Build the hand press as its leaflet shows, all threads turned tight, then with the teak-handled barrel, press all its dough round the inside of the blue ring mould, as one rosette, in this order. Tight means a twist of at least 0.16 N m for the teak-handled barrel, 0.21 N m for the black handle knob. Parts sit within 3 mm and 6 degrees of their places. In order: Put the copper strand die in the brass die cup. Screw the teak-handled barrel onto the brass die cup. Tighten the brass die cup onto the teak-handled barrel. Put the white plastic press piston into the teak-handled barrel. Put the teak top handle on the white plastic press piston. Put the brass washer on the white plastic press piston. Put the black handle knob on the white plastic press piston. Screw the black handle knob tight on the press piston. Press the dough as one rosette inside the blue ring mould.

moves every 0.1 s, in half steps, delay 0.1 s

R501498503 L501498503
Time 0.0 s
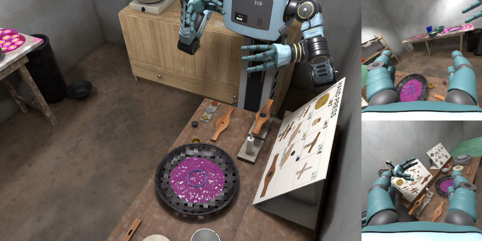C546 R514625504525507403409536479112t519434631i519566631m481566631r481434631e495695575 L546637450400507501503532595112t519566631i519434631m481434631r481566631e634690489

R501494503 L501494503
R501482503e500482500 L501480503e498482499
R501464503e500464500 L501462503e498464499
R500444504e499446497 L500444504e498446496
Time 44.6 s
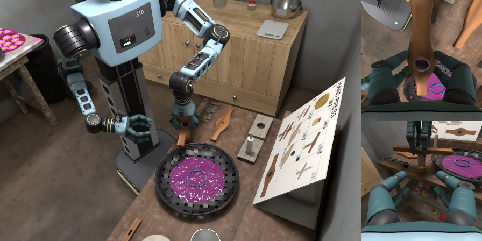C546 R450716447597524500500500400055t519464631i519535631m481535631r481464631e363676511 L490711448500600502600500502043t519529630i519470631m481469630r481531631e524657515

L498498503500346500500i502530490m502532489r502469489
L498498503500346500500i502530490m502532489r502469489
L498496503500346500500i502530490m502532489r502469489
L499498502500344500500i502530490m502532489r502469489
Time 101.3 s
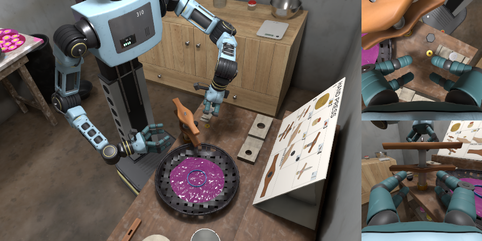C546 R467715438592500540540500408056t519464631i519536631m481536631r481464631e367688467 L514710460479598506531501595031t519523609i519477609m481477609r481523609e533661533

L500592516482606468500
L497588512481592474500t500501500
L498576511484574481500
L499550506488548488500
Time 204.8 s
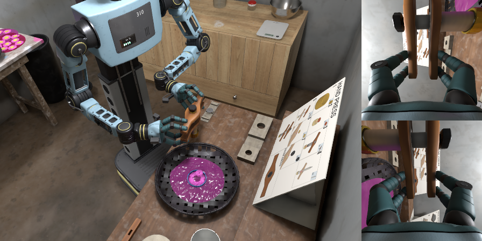C546 R490696429600500498500400500051t519465630i519531631m481532631r481465631e376691480 L503697466572500430500600500050t519534630i519469631m481470631r481535631e508686568

R498558553 L497558552
R498558529 L496556530
R499550513 L497548512
R498538503 L497536505
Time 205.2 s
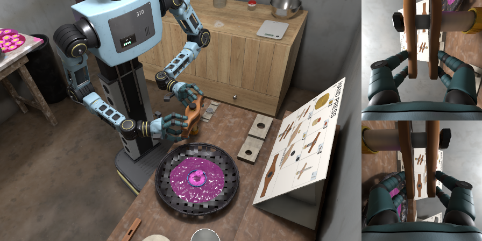C546 R490706437600499499499400500051t519465630i519531631m481532631r481465631e378691486 L503707474572500430500600500050t519535629i519469631m481470631r481535631e507686572

R499522502 L498522503
hold
hold
hold
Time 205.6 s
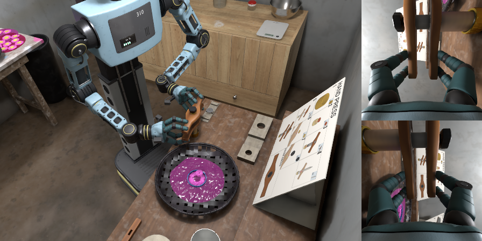C546 R489709437600499499499400500051t519465630i519532631m481532631r481465631e379691487 L503709475572500430500600500050t519534629i519469631m481470631r481535631e507686571

hold
R500504500t500527493i500458482m500458482r500543484 L499502502t499469490i500545478m500545478r500454481
Rt500509499i500485497m500484497r500516498 Lt500489498i500517496m500517496r500483497
R499502502t500499500i500501500m500501500r500499500 Lt500501500i500499500m500499500r500501500
Rt500497500i500503500m500503500r500497500 L499500502t501503500i500497500m500497500r500503500
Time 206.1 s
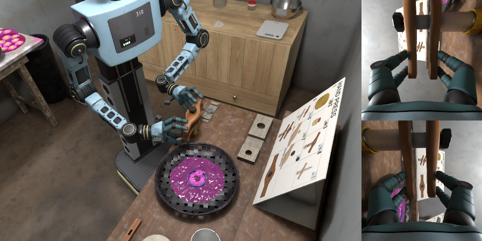C546 R489709437600499499499400500054t519464630i519534631m481534631r481465632e379691486 L503709475572500430500600500052t519535629i519467631m481468631r481535631e507686571

R499500502t500495500i500504500m500504500r500495500 Lt500505500i500496500m500496500r500506500
Rt500490501i500510500m500510500r500490500 Lt500510501i500489500m500488500r500511500
Rt500493500i500511499m500511499r500491499 Lt499507501i500489500m500488500r500507500
Rt500497500i500507499m500507499r500495499 Li500493500m500492500
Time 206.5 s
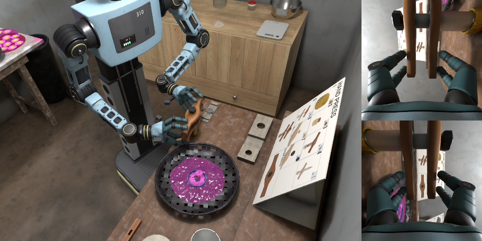C546 R490709437600500499500400500071t519456631i519542631m481543631r481456632e379691487 L503709475572500430500600500070t519544630i519458631m481458631r481544631e507686572

Ri500502500m500502500r500499500 Li500498500m500498500
Rm500499500r500501500
hold
hold
R500496500 L500498500
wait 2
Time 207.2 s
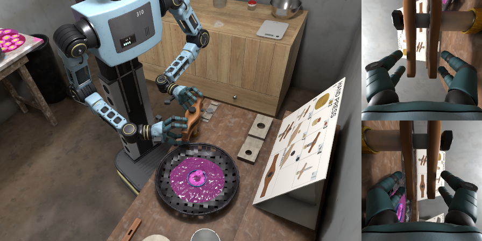C546 R490709437600500499500400500073t519456631i519544631m481545631r481455631e379691486 L503709475572500430500600500073t518544631i519456631m481456631r481544631e507686572

hold
R493500503 L495498501
R476500509 L476498509
R457500516 L455498517
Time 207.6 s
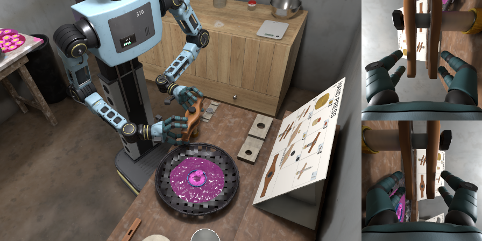C546 R489709437600500499500400501073t519456631i519544631m481545631r481456631e378691487 L503709475572500430500600500073t518544631i519456631m481456631r481544631e506686572

R440498522 L439498524e475510499
R428492526 L428492526
R415480532e431466540 L416482531
R406468534 L405468533
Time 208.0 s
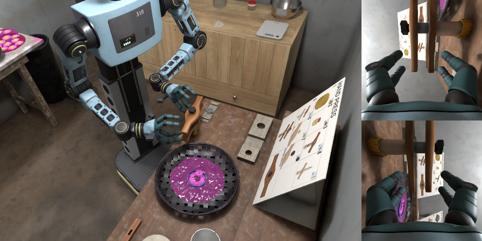C546 R476707441600500499500400500073t519456631i519544631m481545631r481456631e370687492 L490708479572500430500600500073t518544631i519456631m481456631r481544631e502688572

R408462535 L407462533
R417462532 L417462529
R444474522 L445474521
L472486511
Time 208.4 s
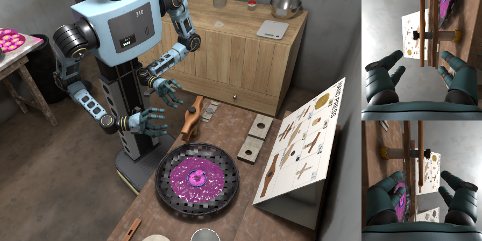C546 R465703446600500499500400500072t519456631i519544631m481545631r481456631e360680499 L479703483572500430500600500073t518544631i519456631m481456631r481545631e495690573

R491494504
L497498501
hold
hold
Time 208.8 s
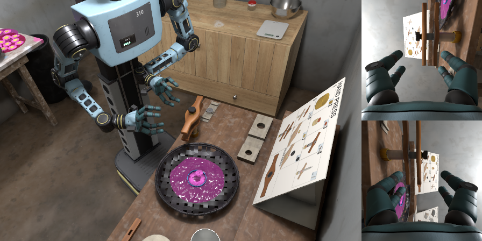C546 R464702446600500499500400501072t519456631i519544631m481545631r481456631e359679500 L477702484572500430500600500073t518544631i519456631m481456631r481545631e494690573

hold
hold
R501502498 L501502498
L502502497
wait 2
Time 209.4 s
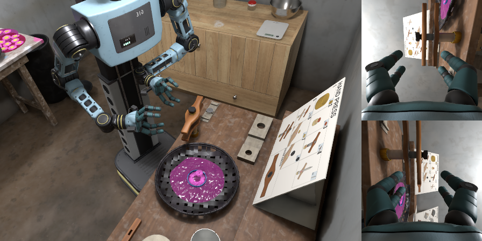C546 R464702446600500499500400501072t519456631i519544631m481545631r481456631e359679500 L477702484572500430500600500073t518544631i519456631m481456631r481545631e494690573

R500500500
hold
hold
hold
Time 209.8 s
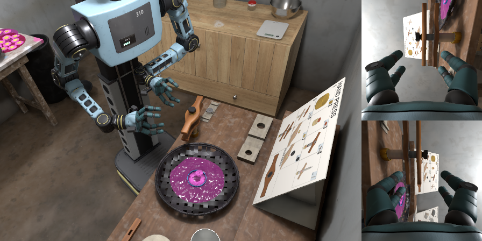C546 R464702446600500499500400501072t519456631i519544631m481545631r481456631e359679500 L477702484572500430500600500073t518544631i519456631m481456631r481545631e494690573

R500500500
hold
hold
hold
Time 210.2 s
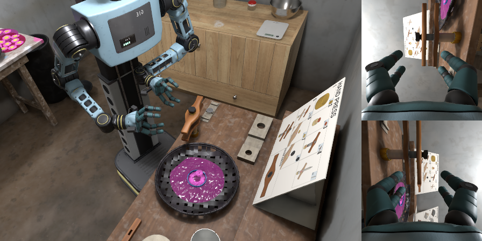C546 R464702446600500499500400501072t519456631i519544631m481545631r481456631e359679500 L477702484572500430500600500073t518544631i519456631m481456631r481545631e494690573

done
